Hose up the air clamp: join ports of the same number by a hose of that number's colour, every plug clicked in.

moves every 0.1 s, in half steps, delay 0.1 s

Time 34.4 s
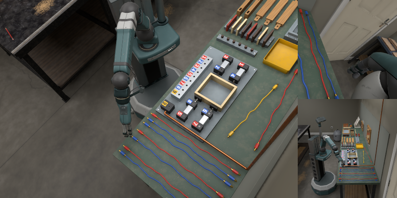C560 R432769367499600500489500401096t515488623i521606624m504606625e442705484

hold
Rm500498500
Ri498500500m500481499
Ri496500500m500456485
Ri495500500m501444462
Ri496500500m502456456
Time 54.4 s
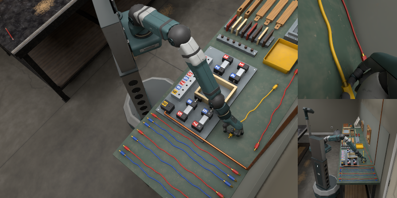C560 R554820364484591463591500459005t518533606i518560607m506544569e497707440

Rt501505498m500500497
Rt501511495i502489495m500500497
Rt502519489i503482489
Rt503525484i505477484m500501498
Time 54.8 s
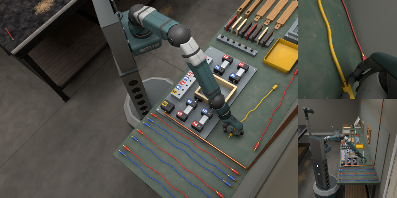C560 R554820364484591463591500459004t518533606i519559607m506544566e497707440

Ri504479486m500501498
Ri504479487
Rt504525485
Rt504524484m500500499
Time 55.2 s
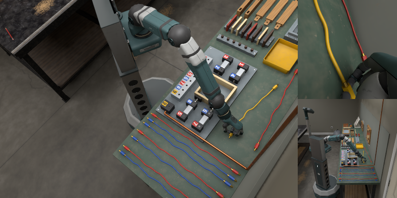C560 R554820364484591463591500460002t518535605i519558606m506545564e497707440

Ri505478485
hold
hold
hold
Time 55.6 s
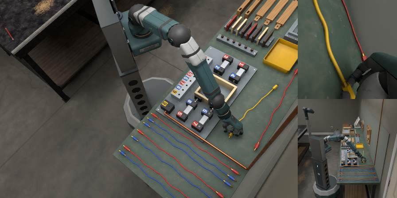C560 R554820364484591463591500460002t518535605i519558607m506545563e497707440

hold
R499480506502502498500
R500454512
R501428516503504494500t502521487i504481488m500500499
R502414521505508493500t502517490i503484491m500501498
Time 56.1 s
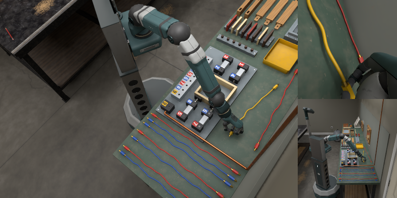C560 R554813366485592464591499458001t518535606i519558607m506545563e496699443

R508406526506508491500t501513492i502487493
R511404532504510487500t502512493i502489494
R514404537505512483500
R517402540507512483500t503514492i497486492m500499501
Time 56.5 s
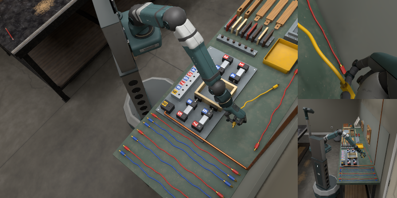C560 R557793372491594468587492452002t517535606i522558607m506546561e492682451

R519402540509512483500t504517489i501484490
R515402539509512483500t503520487i502482488
R513400539511512484500t503520488i502482489
R511400539513512486500t503516491i502486492m500501499
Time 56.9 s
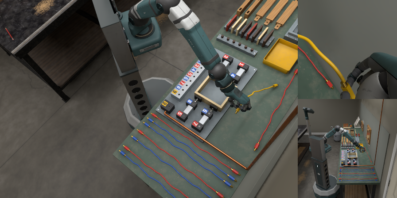C560 R560771381501597474581484443002t518535606i519558607m506545562e487669461

R510398536514512490500t502514493i501488494
R508398534517512493500t502511494i502490495
R507396532519512495500t502513493i502489494m500500501
R503398531519512495500t502513493
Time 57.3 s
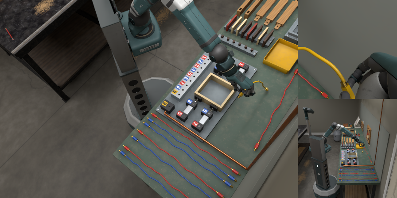C560 R562752389506598483575484435003t518534606i518558607m506546561e482661469

R501396529521514498500t502514492i503488494
R499398528520514500500t501513493i502489495
R499404526520512502500t502516491i502487492
R500412524518512501500t503518489i497485490
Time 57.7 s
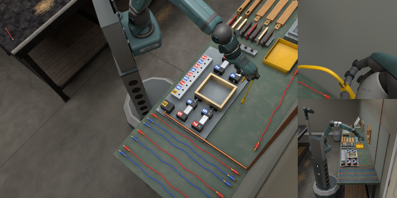C560 R562726396507600499566494425002t517535606i522557607m506546562e475655477

R501432518514510500500t504520487i503482488
R500452512510506502500t504523485i505481487
R501476506506504501500t504524483i504479485
Ri505479485
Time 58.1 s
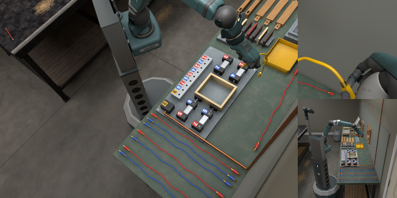C560 R562713400507599508562502421002t519535606i518558607m506546562e475654478

Rt503524484
hold
hold
hold
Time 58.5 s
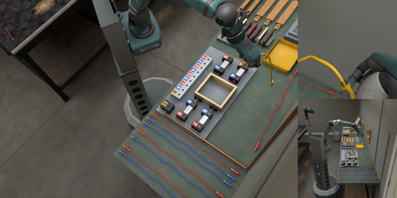C560 R562713400507599508561503421002t519535605i518558607m506546562e475654478

hold
hold
hold
B495500499
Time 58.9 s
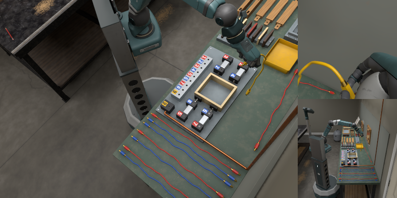C560 R562713400507599508561503421002t519535605i518558607m506546562e475654478

B485500498
B472500495
B461500492
Rt502521487i504481487 B452500490
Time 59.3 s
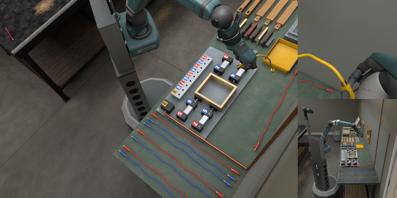C560 R556713397506599508561503421002t519535605i518558607m506546562e469654476

Rt502517490i504484490m500500499 B446501489
Rt501513493i503487493m500500498 B440501488
Rt501510495i502490495m500500499 B436501489
R498498502 B436500490
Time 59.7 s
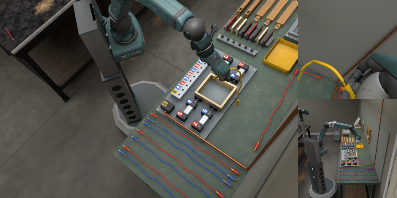C560 R526713385507599508558503418002t519535606i518558607m506546561e438654465

B437501489
B441501488
Rm500500501 B447501490
B454500493
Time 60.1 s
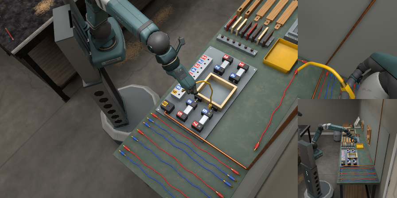C560 R496713373507599508555503416003t519534606i519558607m506546561e412654457

B463500494
B474500495
B486500496
hold
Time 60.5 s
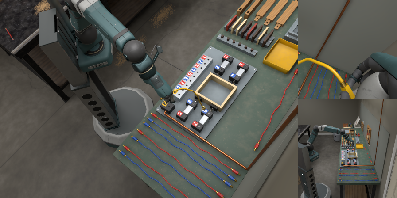C560 R479713368508599508553502415003t519534606i519558607m506546562e400654454

hold
hold
hold
hold
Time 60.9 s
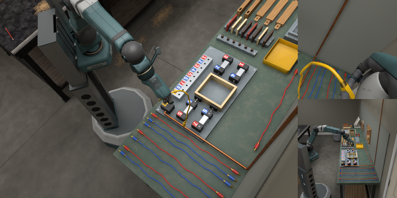C560 R479713368507599508553503415003t519534606i519558607m506546562e400654454

hold
hold
hold
hold
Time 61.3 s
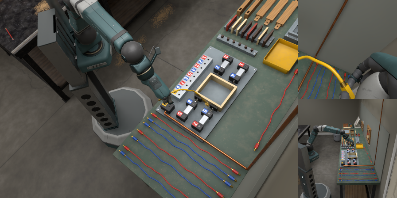C560 R479713368507599508553503415003t519534606i519558607m506546562e400654454

R481502513503500505500
R458502529505498509500t500512494m500499501
R437502544508496512500
R424504554511496516500t501514492i503488493
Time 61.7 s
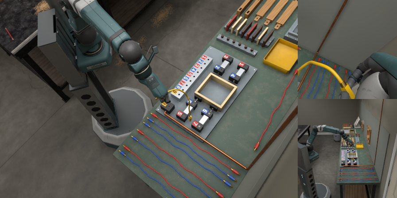C560 R473713372503599510554507416002t519534606i519558607m506545562e395651458

R417506556513496517500t502517489i503486491
R415506558513496517500t502519488i504484490
R413506558513496517500t502522486i504482488
R413506558515496517500t503523485i505480486
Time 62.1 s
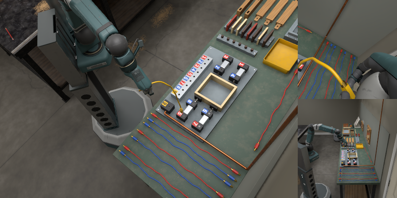C560 R454715385491598519554521419002t519535606i518558607m506545563e386647468

R415506558515498517500t503524484i505479485
R415506558516498515500
R411506557518500515500
R411506557518500515500
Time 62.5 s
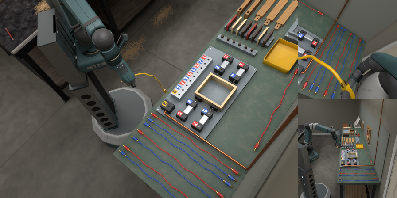C560 R438716397481594527553533422001t519535605i518558607m506545563e380645476

R413508556518502513500
R413510556518504513500
R415520558518506511500
R419534557519508509500
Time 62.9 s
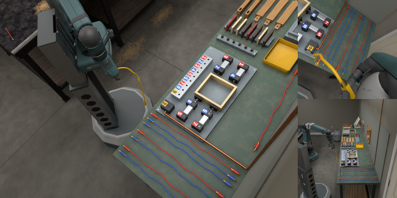C560 R416718412472587541547549427001t519535606i518558607m506545563e373645488

R434556553519510509500
R451574546517512507500
R471590538515514507500
R489600530511512504500
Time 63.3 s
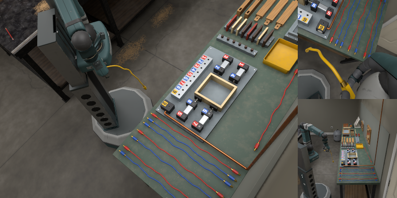C560 R404729422471580552539560430001t519535606i518558607m506545563e371646492

R500604522508510503500
R507604519506510503500
R511602518504510503500
R515602517502510502500
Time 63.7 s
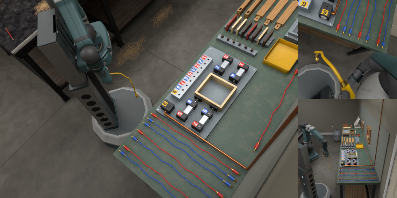C560 R403752428473575560531566432001t519535606i518558607m506545563e375645483

R528596511496512499500
R542584501491512496500
R557558490485512493500
R566534481478512488500
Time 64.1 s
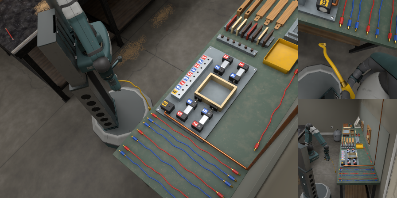C560 R411775430479577561524564427001t519536605i518558607m506545563e385647466

R572516474475514483500
R572508474475516479500
R572504474476516477500
R570504474478516476500
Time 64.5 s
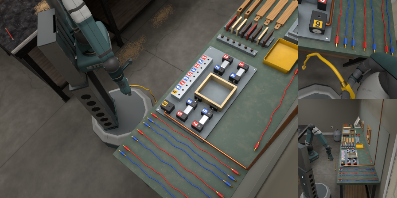C560 R427779424495588548522548415001t519535605i518558607m506545563e389648465

R569504476480516474500
R567504475481516472500
R563504477481514470500
R559504478481514470500
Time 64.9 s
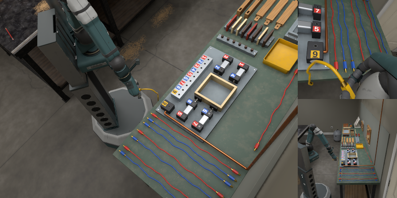C560 R442781418517592534519531407001t519535605i518558607m506545563e394650462

R561506478483514469500i505478484
R563506477486514467500
R556506480486512467500
R546506484486510467500
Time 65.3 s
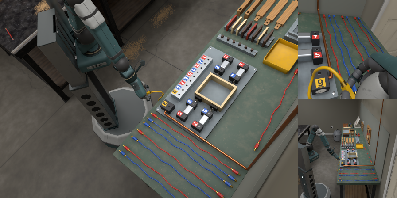C560 R454782414537590522516517403001t519535606i519558607m506545563e399653458

R543506485486510467500
R544508483486508465500t502521487i505480486
R539508485484508465500t501519489i504482488
R533506487484506465500t502521487i505480486
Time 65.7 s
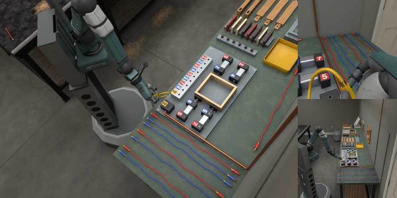C560 R465783409560580510511504401001t519535606i518558607m506545563e408659451

R530506489484504467500t502523484i505478484
R528508491484504467500t503522486i505479485
R526508490486502467500
R524506488487502469500t503523485i505478484
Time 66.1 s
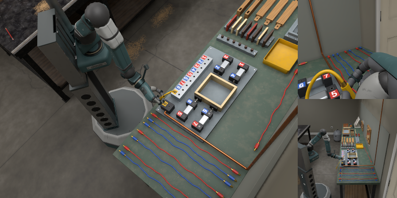C560 R473785406580560498506488401001t518535605i518558607m506545563e422673441

R522504492490502476500
R517504493495500483500
hold
hold
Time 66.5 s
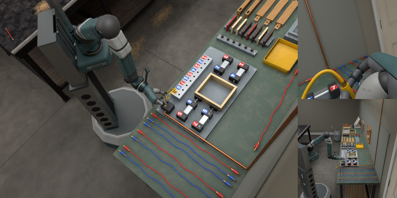C560 R478785404588547494503481402001t518535605i519558607m506545563e427680438

hold
hold
hold
R500500498500500500500
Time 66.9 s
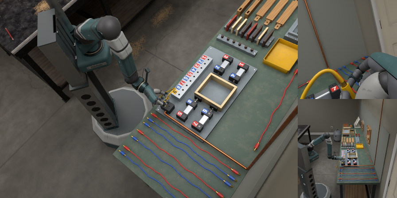C560 R478785404588547494503481402001t518535605i519558607m506545563e427680438

R498500498
hold
hold
hold
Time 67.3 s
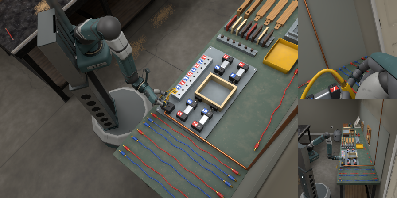C560 R478785404588547493503481402001t518535605i519558607m506545563e427681437

R500514500503502496500
R500530500507502493500
R500536500510504492500
R500536500510504490500t503522486i505479485
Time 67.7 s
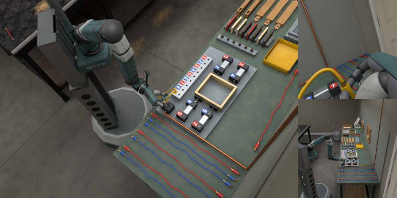C560 R478790404590543494500486401001t518535605i519558607m506545563e429686435

R498534500508504491500t502518489i504482488m500501499
R498530500507504493500t501514492i503485490m500501498
R498518500t500510495i502489493
R500506500i502489494
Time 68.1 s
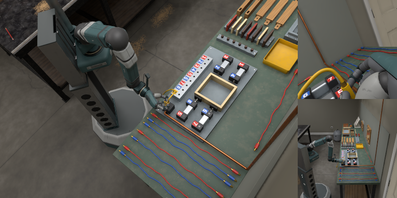C560 R478796404592539494498491400002t518535606i519558607m506546561e432692433

Rm500500501
R500500500500500500500
hold
hold
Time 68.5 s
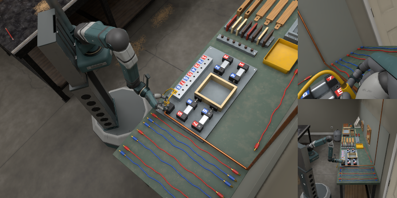C560 R478796404592539494498491400003t517534606i518558607m506546562e432693432

hold
hold
hold
hold
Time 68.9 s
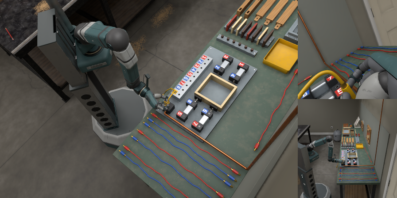C560 R478796404592539494498491400003t517534606i518558607m506546562e432693432

hold
hold
hold
R506502501505500497500
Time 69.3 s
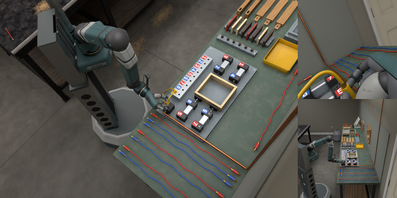C560 R478796404592539494498491400003t517534606i518558607m506546562e432693432

R510504502509500495500
R508506501
R502506500504500501500t503511495
R500508500
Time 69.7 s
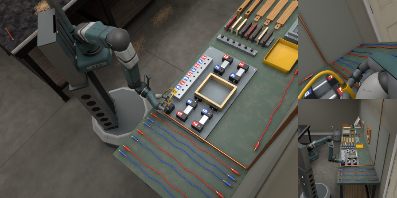C560 R480797404593537496498495400003t517534606i518558607m506546562e433694433

R500510500
hold
hold
hold
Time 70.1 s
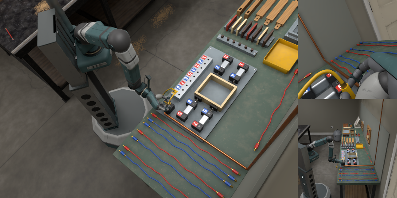C560 R480799404593538496498496400003t517534606i518558607m506546562e434695432

hold
hold
hold
hold
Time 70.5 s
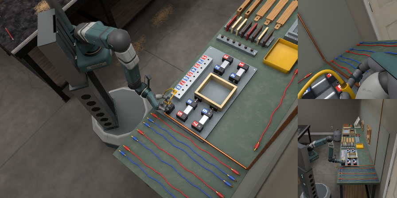C560 R480799404593538496498496400003t517534606i518558607m506546562e434695432

hold
hold
hold
hold
R498506500
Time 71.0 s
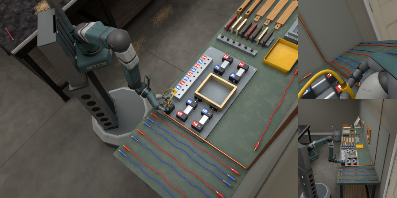C560 R480799404593538496498496400003t517534606i518558607m506546562e434695432

R496512499
R494514501t503513493
R493516503500500500500t503515492i503486492
R496514501t502517490i503484489
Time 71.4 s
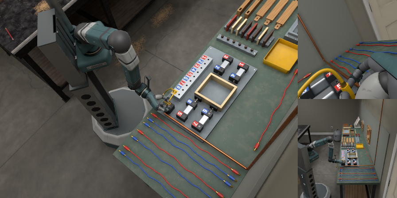C560 R479800404593537496497495400003t519534606i519558607m506546562e434697432

Rt501519489i504482487
Rt501521488i505480485
Rt501523486i505478483
hold
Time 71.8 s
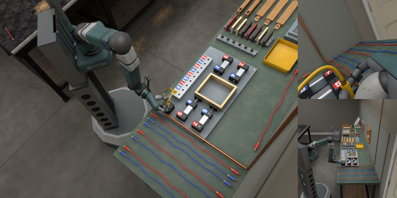C560 R479801404593537495497495400001t520536605i519558607m506546562e434698431

hold
hold
hold
hold
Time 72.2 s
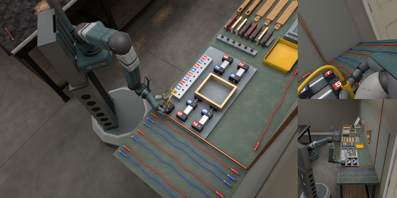C560 R479801404593537495497495400001t520536605i518558608m506546562e434698431

R498504502502500500500
hold
Rt500514492i503485490
R500502500t500502499i501497499
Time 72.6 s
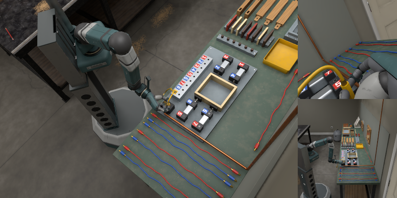C560 R479801404593537495497495400001t520536605i518558608m506546562e434698431

R500496500502500502500t500498500i500501500
R500484500505500505500t500496501i499504500
R500474500507500507500t500496500i499504500
R498474502506500509500
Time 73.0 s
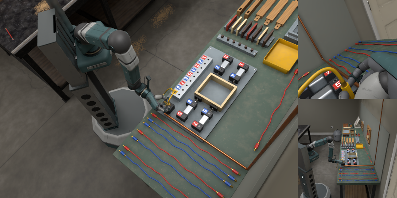C560 R479799404592540496497497400006t520533606i518561608m506546562e432692433

R498482502505500507500
R500490500t499500500i500501500m500499503
R500498500502500502500i500501500m500498507
Rt498500501m500498507
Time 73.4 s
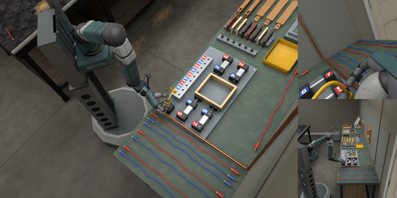C560 R478796404590543498497500400009t520530606i518563608m506545564e430688435

Rm500499507
Rm500500506
Rt499499500
hold
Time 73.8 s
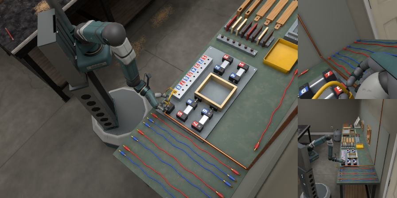C560 R478796404590544498497501400008t518530606i518564608m506543572e430687435

Rm500500501
hold
hold
hold
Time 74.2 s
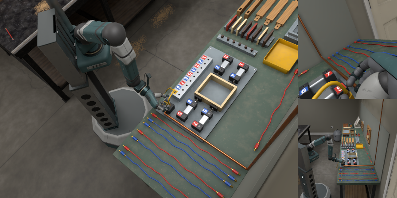C560 R478796404590544498497500400009t517530606i518564608m506543574e430687435

hold
hold
hold
hold
